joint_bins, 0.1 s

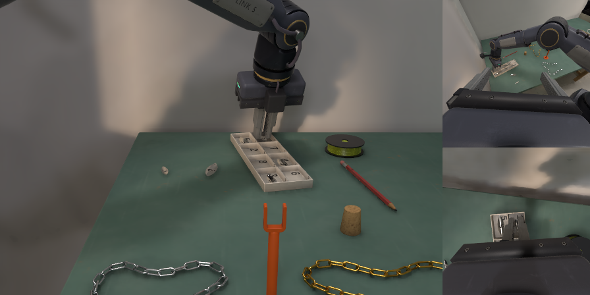R joints -5 76 -12 39 13 57 110, 709 -100 843, 16 34 -93, 90 -43 0, 8. L joints -26 -7 -7 122 41 30 99, 399 33 1198, 47 -74 -48, -87 -49 -11, 110. Torso joints 537. Camera 121 -756 1143, 56 75 -36, 80 -60 0

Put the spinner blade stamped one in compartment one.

128 128 128 128 128 128 128 13 128 128 128 128 128 128 128 255 128
